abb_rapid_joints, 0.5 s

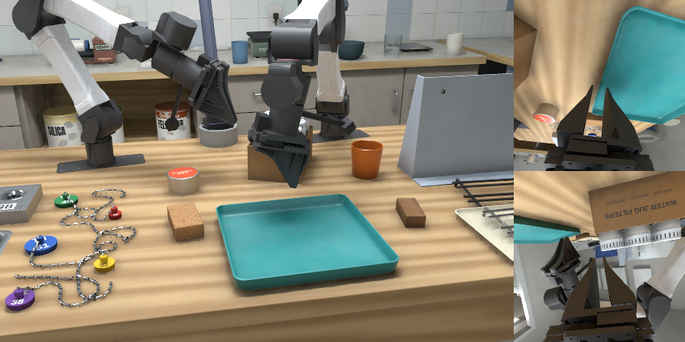R joints 53 -30 145 3 86 -3, 250 -29 132, 47 75 -46, -85 52 -2, 14. L joints 35 42 60 71 78 -59, 433 39 60, -2 -23 -97, 100 -9 0, 22. Camera 1230 -277 426, -88 27 -38, 30 95 -1
T_ROB_R: MoveAbsJ [53.2,-30.3,145.2,2.8,85.5,-3.5], vmax, fine, tool0;
T_ROB_R: g_MoveTo 13.5;
T_ROB_L: MoveAbsJ [35.3,41.7,60.3,71.2,78.2,-59.5], vmax, fine, tool0;
T_ROB_L: g_MoveTo 21.8;

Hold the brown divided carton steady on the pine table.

T_ROB_R: MoveAbsJ [53.1,-27.6,146.4,-1.6,85.5,-3.5], vmax, fine, tool0;
T_ROB_L: MoveAbsJ [35.3,41.7,60.7,70.5,78.2,-59.5], vmax, fine, tool0;
